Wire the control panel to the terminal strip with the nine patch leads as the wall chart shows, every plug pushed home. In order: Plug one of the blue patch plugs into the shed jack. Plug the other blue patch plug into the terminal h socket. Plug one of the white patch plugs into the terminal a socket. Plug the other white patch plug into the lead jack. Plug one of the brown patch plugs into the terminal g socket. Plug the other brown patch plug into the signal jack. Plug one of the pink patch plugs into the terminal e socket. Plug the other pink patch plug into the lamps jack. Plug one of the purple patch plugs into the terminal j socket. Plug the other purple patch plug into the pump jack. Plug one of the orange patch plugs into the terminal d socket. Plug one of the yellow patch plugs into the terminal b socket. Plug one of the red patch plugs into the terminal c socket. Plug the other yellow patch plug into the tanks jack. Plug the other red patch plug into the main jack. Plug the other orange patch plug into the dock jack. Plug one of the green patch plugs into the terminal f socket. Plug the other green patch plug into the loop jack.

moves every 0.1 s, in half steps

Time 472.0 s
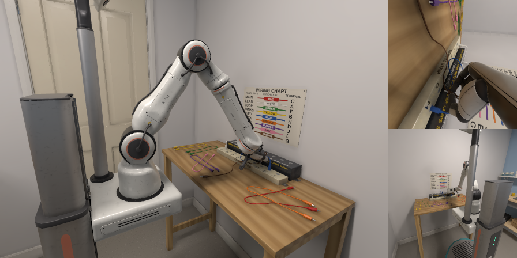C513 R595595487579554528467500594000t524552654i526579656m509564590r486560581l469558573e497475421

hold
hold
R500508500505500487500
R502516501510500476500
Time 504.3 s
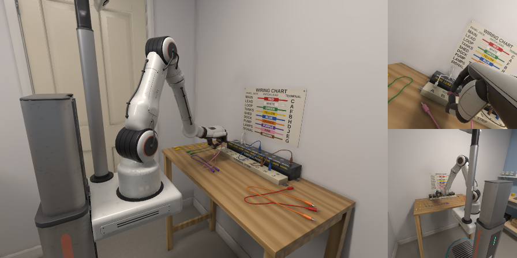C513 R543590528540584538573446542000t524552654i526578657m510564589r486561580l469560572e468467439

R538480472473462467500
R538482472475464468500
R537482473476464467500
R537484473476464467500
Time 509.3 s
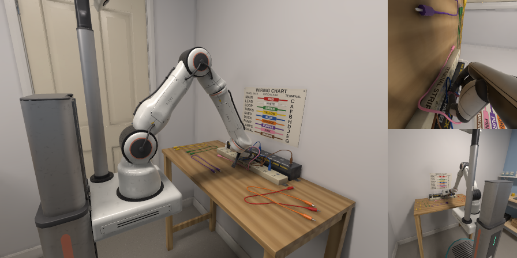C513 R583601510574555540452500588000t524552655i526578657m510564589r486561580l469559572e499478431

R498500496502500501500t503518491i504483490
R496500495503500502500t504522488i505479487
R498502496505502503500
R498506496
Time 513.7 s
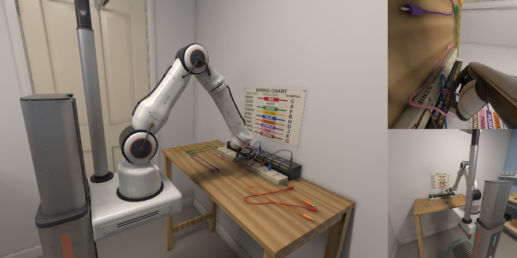C513 R583596510573556539453500588000t524557654i527576656m509561599r486557589l470557579e496476429

R499506497m500500496r500500496l501501497
R497510498m500500496r500501496l500501497
R495516497m500500496r500501496l500501497
R494520494m500500496r500501496l500501497
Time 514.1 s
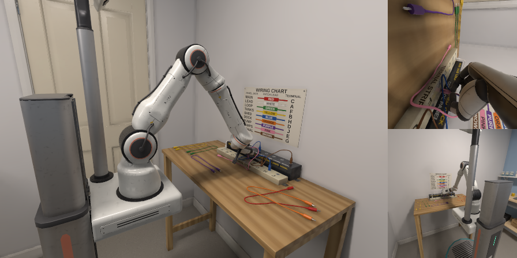C513 R583597510573556539453500588000t523557654i527576656m509561593r486558584l470558575e497476430

R494522494m500501497r499501496l500501497
R498520496
R501516498m500502498r499502498l500501498
R503518499
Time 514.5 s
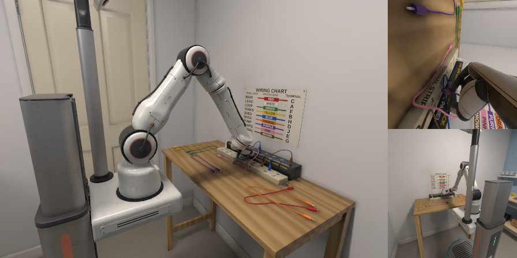C513 R584598510573556539453500588000t523557653i527576656m509563590r486559580l469560572e498477430

R501518498
R498518496m500501499r500502499
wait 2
R497508498
R498500499t504515493i502486492m500499504r500499502l501499502
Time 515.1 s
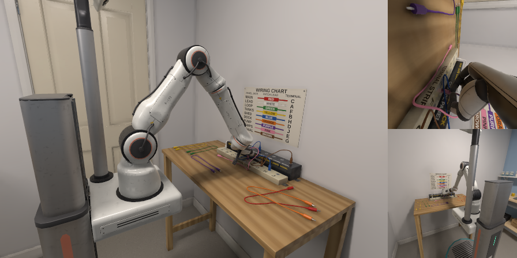C513 R584598510573556539453500588000t522557654i527576656m509564589r486561579l469560572e498477430

R498500499t503501498i500499498m500497510r500497509l502497508
R498500499t502492501i499508501m500499509r500498508l501498508
Rt502491501i499510501m500500506r500498510l501498509
Rt501492501i498509501m500500503r500499507l500499506
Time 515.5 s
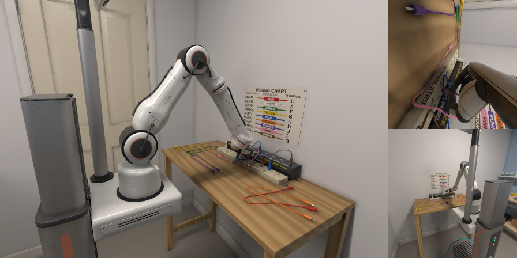C513 R583598510573556539453500588000t524551654i526583656m509562599r486558589l470557581e497477430

Rt500497500i499503500m500500503r500499504l500499504
Rm500500503r500500502
R495496497i500499500m500500503
R491494495m499500503
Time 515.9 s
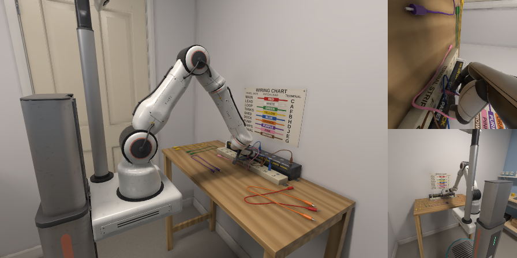C513 R583598510573556539453500588005t524548654i525586657m509562602r486557594l470556585e497477430

R485492491i500499500m499500503
R479490488t500503501i500497500
R476482486t500504501i501495500
R469472489t500504500i501495500
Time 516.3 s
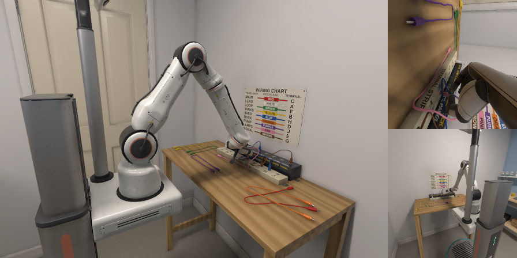C513 R579596508573556539453500588001t524550655i525584657m509561605r486557594l470556585e494474428

R459460506501498503500t500504500i501494500
R450452528500494507500i500495500
R443452557497492517500t500503500i500494500
R439458578493492524500t500504500i500495500
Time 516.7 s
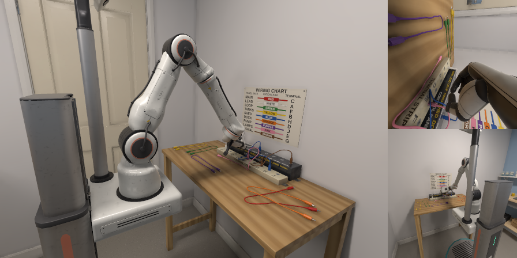C513 R569587514568561541450498586000t524554655i526578657m508561605r486557594l470556585e484469427

R439482589487496529500t500504499
R441514586483500532500t500504500i500497499
R444544581481502531500t501504497i502493496m500500499r500500499l500500499
R450562572482504526500t502511494i504486492m500500496r500500496l501500496
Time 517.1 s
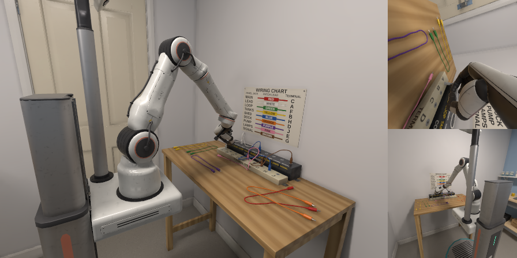C513 R556590532553579532451497587000t524558655i527575657m509561605r486557594l470556585e482470435

R461570553485504521500t501508496i502490495m500500495r500500496l501501496
R472568535489502514500t500502499i498497498m500500495r500500496l502501496
R486558515495500509500t499500500i494501500m500500496r500500496l501501496
R495548501m500500496r500500496l500500497
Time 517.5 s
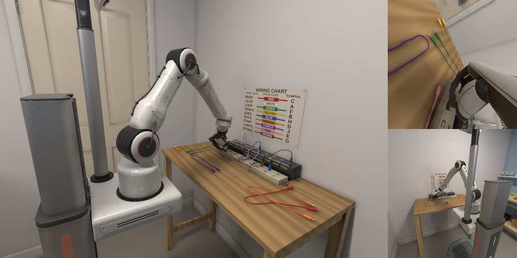C513 R549605541544587523453501588000t525557654i528574657m509562598r486557588l471557579e487477445

R499538497i500499499m500501496r500501496l499500497
R500532496t500501499m500501498r499502498
R499524497501500498500m500501500l500501500
R499514497m500500501l501500501
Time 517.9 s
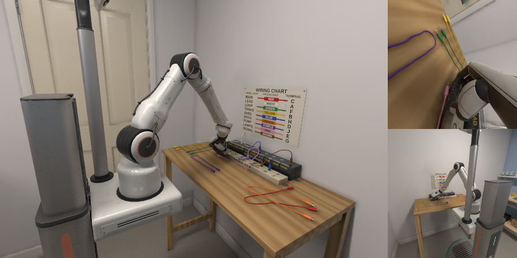C513 R549613541544587523453500588000t524557654i528574657m509563595r486559585l469557577e490480448

R498506496m500500501r500500501
R494502494
R487502490m500500501
R480502486
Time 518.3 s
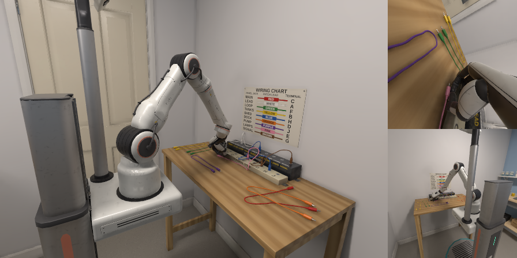C513 R548613540544587523453500588000t524556654i528574656m509563596r486558586l470557578e490480448

R472502481
R467502480
R466502479
R466502479
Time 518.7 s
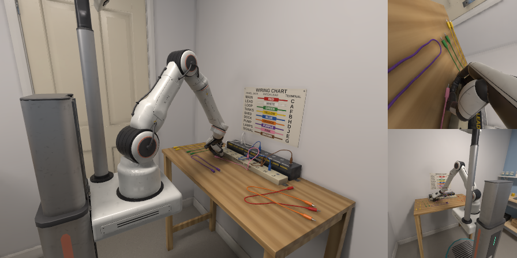C513 R542613537544587524453500588000t524556654i528574656m509562597r486558586l470557578e487477446

R465502477
R468502479
R480500486
R492496493
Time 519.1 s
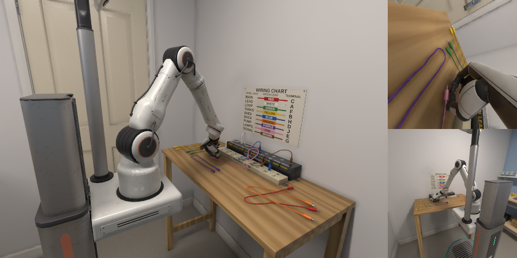C513 R536613534544586524453500588000t524556654i528574656m509562597r486558586l470557578e484475444

R503486499
R508472502i500499499
R506462501t500498500i500503500m500500502r500500502l500500502
R503460499t500492500i499509500m500499506r500500503l501498503
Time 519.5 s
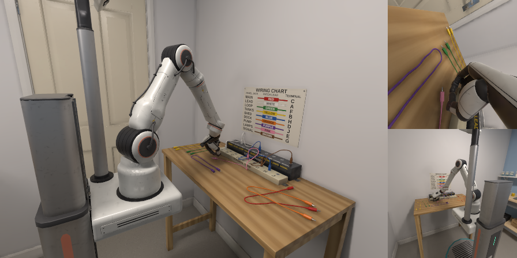C513 R537608534544587523453500588000t524556654i528575657m509562597r486558586l470557578e482473442

R499474497t500489501i499513500m500500508r500501505l501498504
Ri498511500m500500506r500500503l501498504
Ri498505500r500500503l500500503
Rr500499502
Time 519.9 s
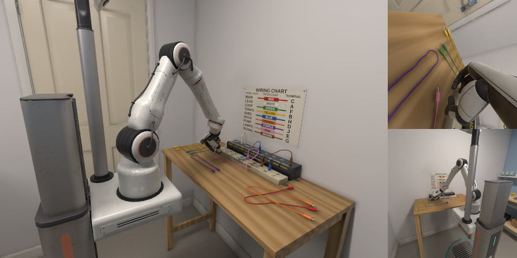C513 R538605534544587523453500588008t524546655i526588656m509562605r486558591l470555583e481472441

R499496497r500499502l500501502
R499480497r500499502
R499460497501502503500t500501500i499500500
R504452493505516515500
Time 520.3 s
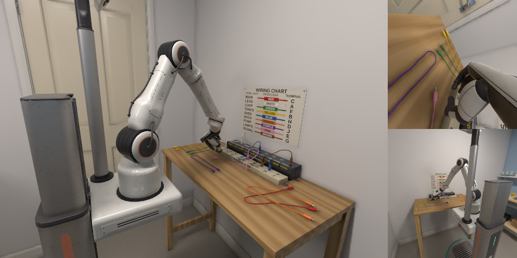C513 R538601534544587523453500588008t524545655i525588656m509562605r486557594l470555585e479470439

R509458489510530527500
R515474483510538534500
R517486480510540538500
R517496480510540538500
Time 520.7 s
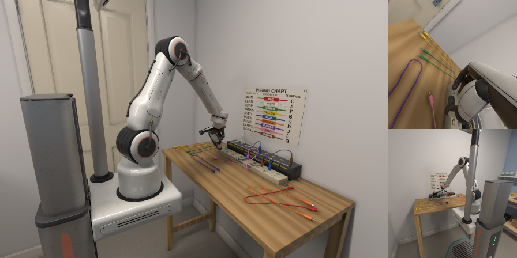C513 R539596531527594520480485597008t524546655i525588656m509562605r486557594l470555585e478469435

R517500480508540537500
R514502480509538540500
R514500480509538540500
R514500480509538540500
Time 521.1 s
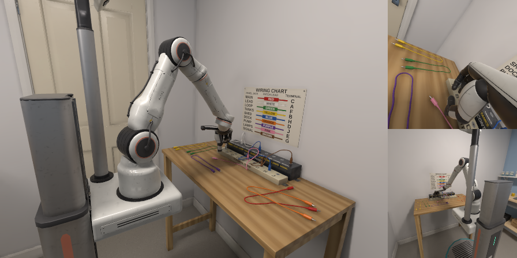C513 R541596528504598521515478596008t524546655i525588656m509562605r486557594l470555585e482470434

R514502480509540540500
R514504480509538540500
R512504479509538540500
R512508479507538539500
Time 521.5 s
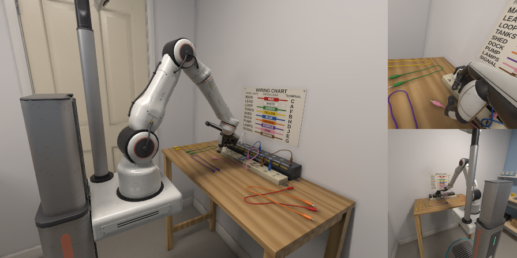C513 R543597524481593530549482585008t524546655i525588656m509562605r486557594l470555585e485471433

R509514482506536541500
R503526488506534541500
R496536495505530538500
R490542501503516523500
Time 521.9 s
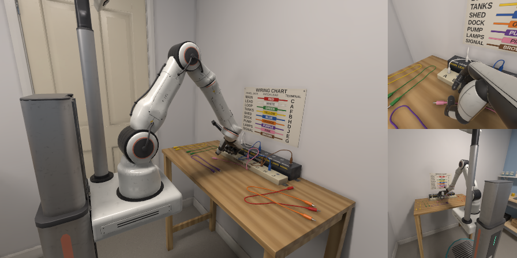C513 R543602523463583542572498569008t524546655i525588656m509562605r486557594l470555585e490474434

R487538502
R490522501
R496506500
hold
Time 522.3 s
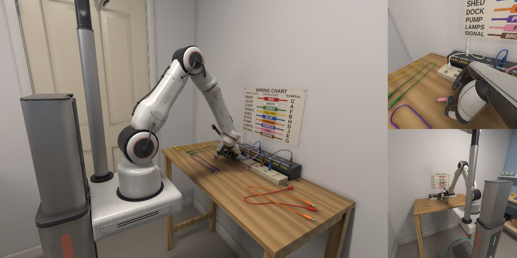C513 R541608523461582542573500568008t524546655i525588656m509562605r486557594l470555585e493476436

R499498497500502500500
hold
R498498499500500500500
R498498499
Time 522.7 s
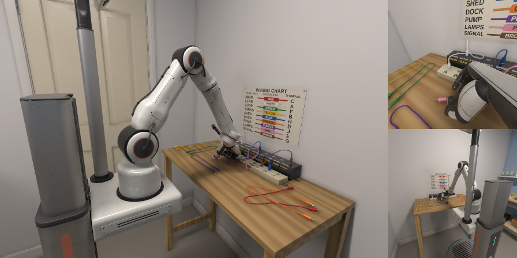C513 R541608523461582543574500568008t524546655i525588656m509562605r486557594l470555585e493476436

hold
R497498498
R481504505
R467510513498498499500
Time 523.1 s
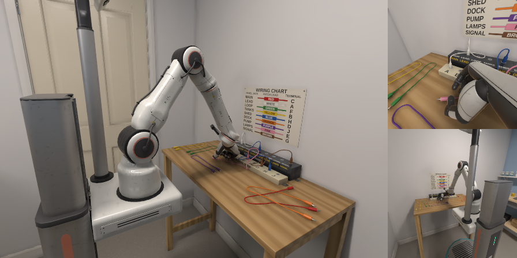C513 R539609524461582542574500568008t524546655i525588656m509562605r486557594l470555585e492476437

R463514515
R471516513
R481520505
R490520501
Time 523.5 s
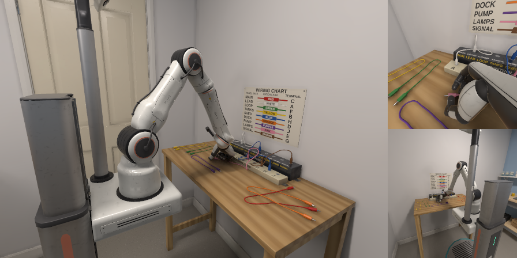C513 R534613527461582541573500568008t524546655i525588656m509562605r486557594l470555585e492477440

R496516500
R498510499i500499500
R498508499
hold
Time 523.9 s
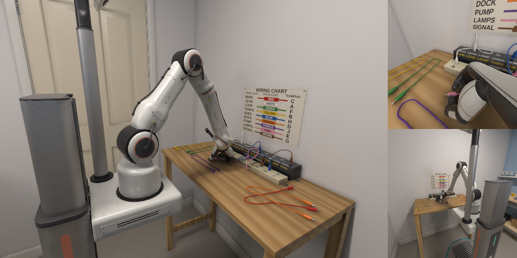C513 R534614527462583541573500568007t525546654i525588657m509562605r486557594l470555585e492478441

Rt500504500i501495500
hold
Ri500495500
R497506498t499503500i500495500
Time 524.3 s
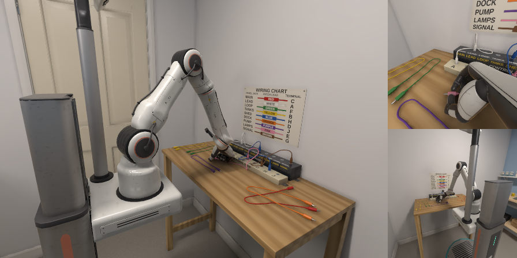C513 R534614527462583541573500568002t525549654i526583657m509562605r486557594l470555585e492478441

Ri500495500
Rt499503500i500498500
Rt499501499i500497499r500500499l500500499
Rt500505498i501494497m500500497r500500496l500501497
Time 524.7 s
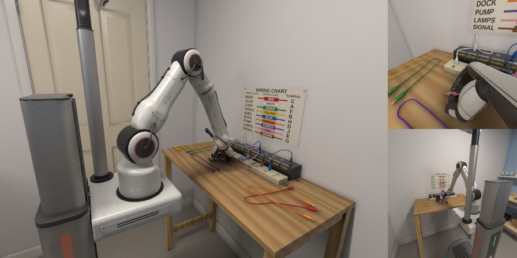C513 R534614527462583541573500568000t525550654i526581657m509562605r486557593l470555584e492478441

Rt500508497i501491496m500500495l501500496
Rt500508497r500500496l501501496
Ri501493497m500500495r500500496l501501496
Rt500508497i501493497m500500496r500500496
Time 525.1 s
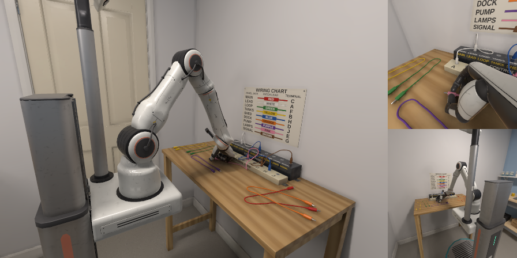C513 R534614527462583541573500569000t525551654i526578656m509562598r486557588l470557579e493478441

Rm500500496r500501496l500501497
Rm500500496r499501496l500501497
hold
R497496498t500509496m500500496r499501496l500501497
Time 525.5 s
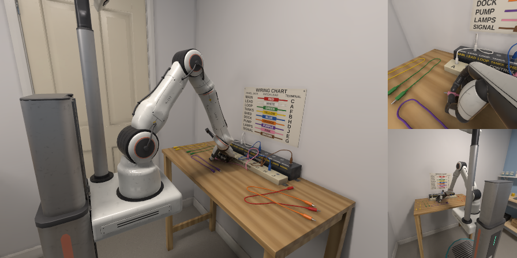C513 R534614527462583541573500569000t525551655i526578656m509562594r486558583l470558576e493478441

R497478498m500501496l500501497
R504454493505498496500
R517434487507494485500t500508497m500502498r500502498l500501498
R537428478505490473500t501508496i502492496
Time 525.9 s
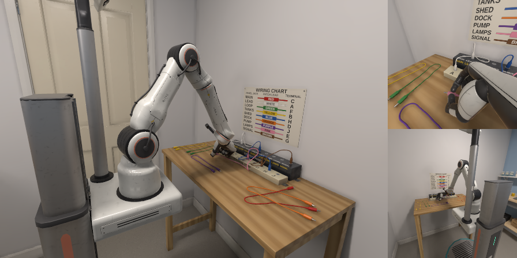C513 R537604526467584542570492571000t525552655i526578656m509564590r486560580l469560573e489474436

R560432466502486462500r500502499l500500499
R572440457501482456500
R573448455498480452500i501492496
R570456458495478450500
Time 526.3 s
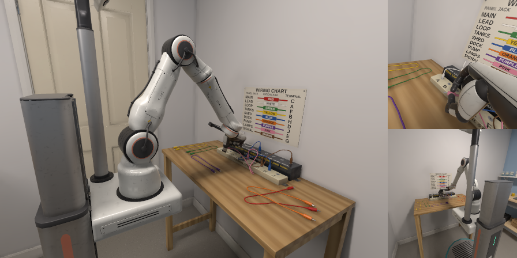C513 R553592517492592539554471579000t525552655i527578656m509564589r486561579l468560572e485469428

R568462461492478451500
R565468462492476451500
R562470463491476453500
R561472464489478452500
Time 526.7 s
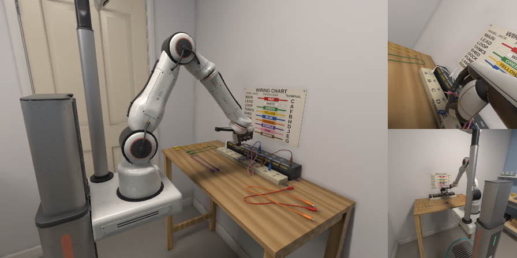C513 R569585508520592534525462589000t525552655i526578656m509564589r486561579l468560572e485468424

R561474464488478451500
R562478463485478451500
R566478460484480453500
R566482460484480453500
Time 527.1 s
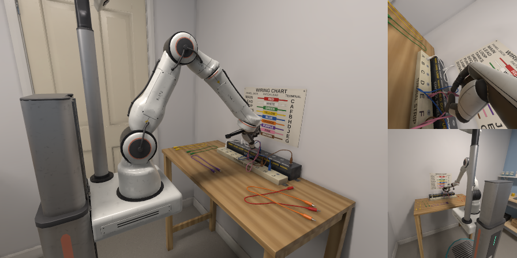C513 R585580500547583529497468595000t525552655i526578656m509564589r486561579l468560572e486469422

R570484458484480453500
R574488454481482454500
R583488452481482454500
R589490453483484455500
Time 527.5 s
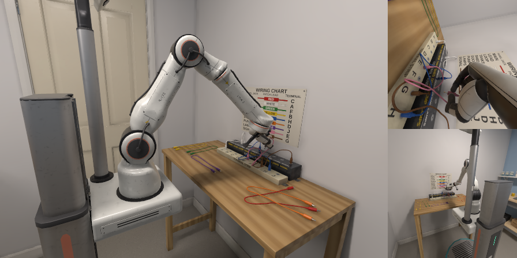C513 R603577491569566528474487596000t525552655i526578656m509564589r486561579l468560572e492471420

R592496452484488460500
R583508466488492469500
R563526489491496483500
R538536502495500492500
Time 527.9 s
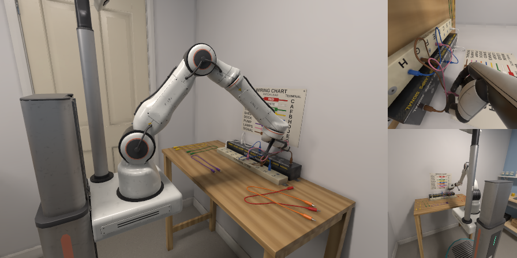C513 R621580485579555528467500594000t525552655i526578656m509564589r486561579l468560572e502478419

R517534506
R503524502
R497512501501500498500t500507497i501493497
Rt500505498i501495498m500500499
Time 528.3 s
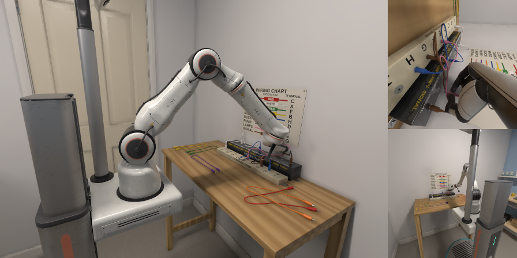C513 R622585486579554528467500594000t525552655i526578657m509564589r486561579l468560572e506481420

Rt500504498i501496498m500499500l501500501
Rm500499501r500500501
R499502502m500499502l501499501
R501510505l501499501
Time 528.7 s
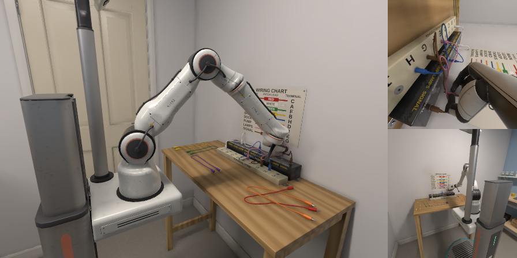C513 R622585486579554528467500594000t525551655i527578657m509563590r486561581l469559573e506481420

R501516505
R499518502
R498516499
R498512499
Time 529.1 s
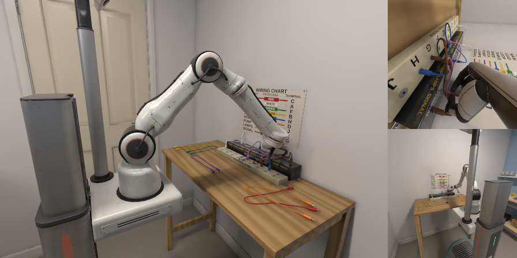C513 R622589487579554528467500594000t525551655i527578657m509563591r486561581l469559573e508483421

R498508499
R498506499
R499506497
hold
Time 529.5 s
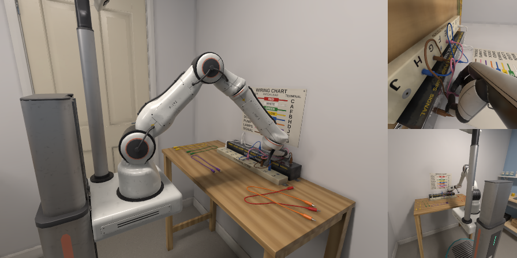C513 R622591487579554528467500594000t525551655i527578657m509563591r486561581l469559573e509484421

R498500499
Rt500505498i500495498
Rt500506498m500501499
R498500499502500501500r499500499l500501499
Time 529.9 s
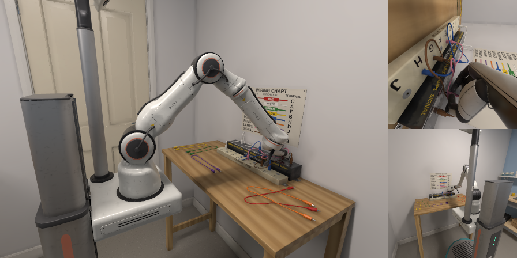C513 R622591487579554528467500594000t524552655i526578657m509564590r486561581l469559573e509484421

R498500496503500502500t501507497i501494497
R498504496505500503500t501508497i501493496r500501499
R498508496505500503500t502509496i502491495
R499510497t502510496i502490495
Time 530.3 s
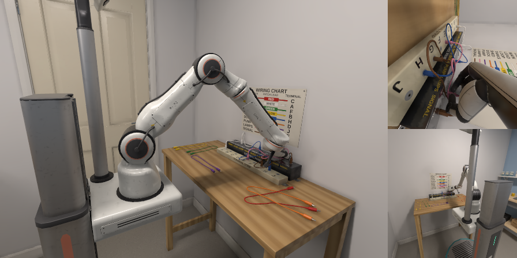C513 R622591486578555529467496594000t523552655i526578657m509564590r486561580l469560572e510485421

R501510498t502512495i502488494m500500499
Rt503513494i503487493
R495508497t503514493i503486492
R493508496
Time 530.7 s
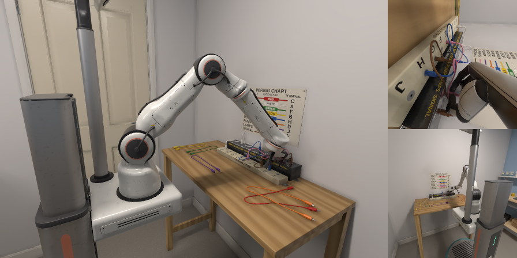C513 R622592486578555529467496594000t523552654i527579657m509564589r486561580l469560572e511485421

R497506498
R498506499502500501500
hold
hold
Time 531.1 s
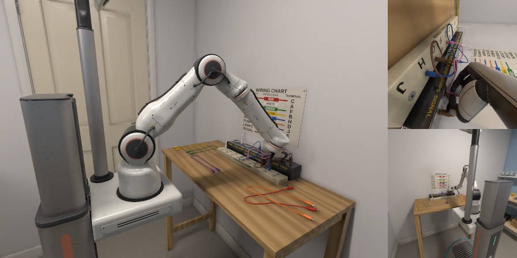C513 R622593486578555530467496594000t522552654i527579657m509564589r486561580l469560572e511485421

R499502502496500495500t504516492i503484490
R499500502495500490500t504519490i503481488m500500501
Rt503514493i500485491m500499504r500499502l501499502
Rt502504498i496496496m500497510r500496505l501497507
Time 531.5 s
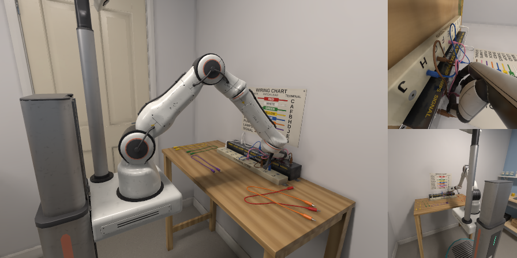C513 R622593486580552528467499594000t522553654i528579657m509563592r486560581l469559574e510485421

R500498500t503497500i498504499m500499509r500497511l501498507
Rt502496501i498506500m500500509r500498506l500499505
Rt502496501i498507501m500500508r500500503l500500502
Ri498503500r500500503l500500502
